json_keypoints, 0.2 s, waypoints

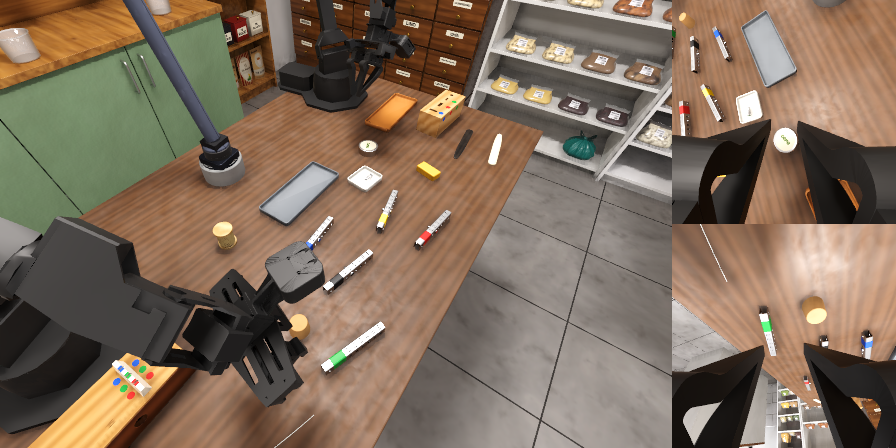R 409 -305 112, 22 44 -87, -89 47 1, 36. L 240 249 159, -3 -50 -86, -79 54 -28, 24. Camera 534 -427 539, -30 58 -76, 89 46 0
{"right": {"points": [382.1, -357.8, 216.5, 433.7, -317.8, 112.1, 384.4, -291.8, 112.5]}, "left": {"points": [243.0, 309.6, 262.5, 222.2, 261.1, 152.5, 257.0, 237.6, 165.0]}}

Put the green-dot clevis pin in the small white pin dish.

{"done": true}
